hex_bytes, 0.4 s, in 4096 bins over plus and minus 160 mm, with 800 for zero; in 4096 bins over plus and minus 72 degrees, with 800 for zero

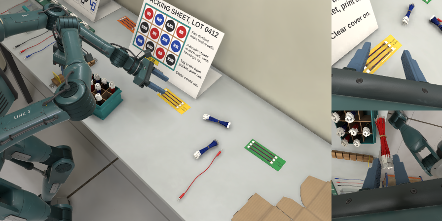R -347 869 869, -24 97 9, -33 0 -94, 24. L -9 1034 949, 81 57 -16, -18 -1 -98, 60. Base. Camera 1132, 0 78 62, 100 0 0

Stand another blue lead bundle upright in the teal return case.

800800800800800800DFE80080080080080080074E9508EF787
